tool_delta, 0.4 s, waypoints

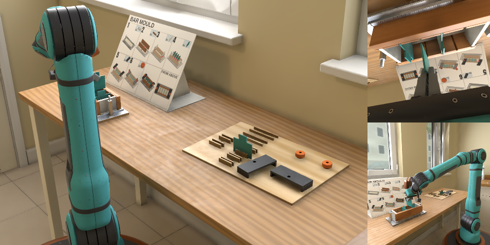R -342 654 1758, 58 71 39, -56 0 83, 2. Camera 1561, -1 43 90, 100 3 0

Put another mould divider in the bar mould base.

R502501502500500500498
